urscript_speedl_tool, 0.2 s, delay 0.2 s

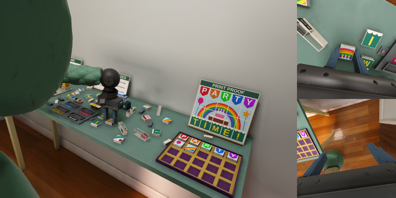R 587 217 391, 0 100 0, 85 0 -53, 110. L -147 493 793, 0 100 0, -91 0 41, 35. Base. Camera 511, 3 42 91, 100 -7 0

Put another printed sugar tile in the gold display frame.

speedl(in_tool([0.000, 0.000, 0.000, 0.00, 0.00, 0.00]), a=5) # right
rq_move(0) # right
speedl(in_tool([0.003, -0.003, -0.054, 0.00, 0.00, 0.00]), a=5) # left
rq_move(182) # left
set_base([0.000, 0.000, 0.00])
